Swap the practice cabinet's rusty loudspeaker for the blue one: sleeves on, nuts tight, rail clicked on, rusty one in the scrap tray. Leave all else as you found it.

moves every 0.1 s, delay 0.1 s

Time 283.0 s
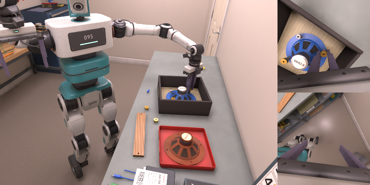C534 R391592423500600500418500442128e322545443 L585669510500600500590500543025e546593574

L500500500500560500500
L500500500500560500500
L500500500500560500500
L500500500500559500500
L500500500500559500500e501498498
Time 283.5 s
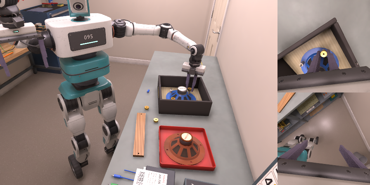C534 R391592423500600500418500442128e322545443 L585669510499600500571500429025e546594574

L500500500500560500500
L500500500500560499500
L500500500500559499500
L500500500500557500500
L500500500500547500500
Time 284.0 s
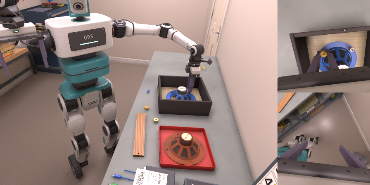C534 R391592423500600500418500442128e322545443 L585669510500600500468500405025e546593574

L500500500500532500510
hold
L500500500500497500500
L500500500500472500500
L500500500500451500500e500496501
